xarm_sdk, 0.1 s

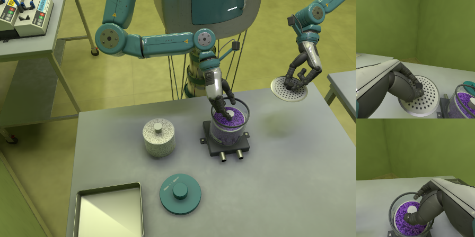R 461 -86 173, 38 47 -80, 78 -63 0, 29, tips 15 16 124, 16 76 126, 6 44 74. L 462 119 214, 23 -67 -71, -95 -32 -1, 5, tips 15 -32 124, 16 -59 126, 6 -45 64. Base. Camera 915 -379 810, -58 16 -80, 29 96 -3
right.set_servo_cartesian([460.6, -85.6, 173.4, -179.9, -36.8, 51.0])
right.set_gripper_position(258)
right.move_thumb(15.4, 16.0, 124.3)
right.move_index(15.6, 76.5, 125.7)
right.move_middle(6.3, 43.9, 73.9)
left.set_servo_cartesian([461.9, 119.3, 214.5, -179.6, -45.1, -71.8])
left.set_gripper_position(47)
left.move_thumb(15.1, -31.8, 124.0)
left.move_index(15.8, -59.0, 125.5)
left.move_middle(6.5, -45.1, 63.6)
base.move(0.0, 0.0, 0.0)

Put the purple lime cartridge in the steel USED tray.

right.set_servo_cartesian([460.8, -85.6, 156.4, -180.0, -36.8, 51.0])
right.set_gripper_position(220)
right.move_thumb(14.9, 18.1, 124.3)
right.move_index(15.6, 73.2, 125.7)
right.move_middle(6.3, 43.9, 73.5)
left.set_servo_cartesian([461.9, 119.3, 214.7, -179.6, -45.1, -71.8])
left.set_gripper_position(0)
left.move_thumb(19.4, -66.1, 108.1)
left.move_index(22.7, -24.7, 107.4)
left.move_middle(6.5, -45.0, 63.4)
base.move(0.0, 0.1, 0.0)
